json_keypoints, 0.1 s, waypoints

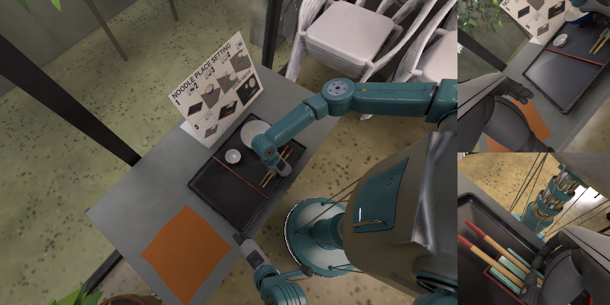R 421 -41 821, 18 -14 -97, -97 16 -21, 3, tips 18 34 106, 18 59 108, 7 45 63. L 385 291 954, 0 0 -100, -92 38 0, 96, tips 15 12 123, 21 -106 124, 4 -106 125. Base. Camera 417 288 1681, 24 -33 -91, -89 -46 -6
{"right": {"points": [399.1, -23.9, 937.7, 432.1, -42.7, 823.3, 410.1, -39.1, 818.6], "thumb": [17.7, 34.1, 105.8], "index": [18.2, 58.9, 107.7], "middle": [6.7, 44.9, 63.1]}, "left": {"points": [384.9, 290.6, 1074.4, 331.4, 312.9, 954.4, 438.5, 268.3, 954.4], "thumb": [15.2, 12.0, 123.1], "index": [21.2, -105.7, 124.2], "middle": [4.1, -106.2, 125.3]}, "base": [0.0, 0.0, 0.000]}

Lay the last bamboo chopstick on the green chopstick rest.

{"right": {"points": [399.0, -25.3, 951.4, 432.7, -42.8, 836.9, 409.8, -39.0, 832.1], "thumb": [17.7, 34.0, 105.9], "index": [18.3, 60.8, 107.6], "middle": [6.7, 43.9, 67.1]}, "left": {"points": [384.3, 290.0, 1075.4, 330.8, 312.3, 955.4, 437.9, 267.7, 955.5]}, "base": [0.5, -0.1, 0.000]}
